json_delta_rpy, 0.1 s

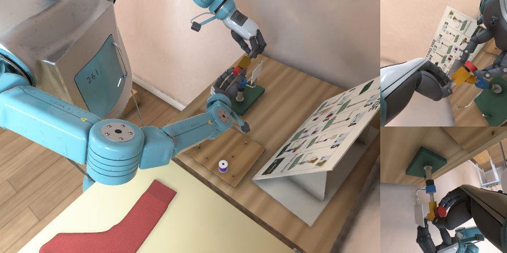R 516 148 959, 36 89 28, -65 45 -61, 30, tips 17 24 124, 24 69 126, 6 70 125. L 544 220 990, 33 21 -92, -87 44 -21, 12, tips 16 -32 124, 25 -59 126, 7 -59 126. Base. Camera 607 -470 1507, -24 56 -79, 95 31 -7

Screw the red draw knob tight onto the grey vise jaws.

{"right": {"position": {"x": 0.3, "y": 0.7, "z": -0.6}, "rotation": {"roll": -4.3, "pitch": -11.4, "yaw": -2.9}, "grip": 0.32}, "left": {"grip": 0.00}}
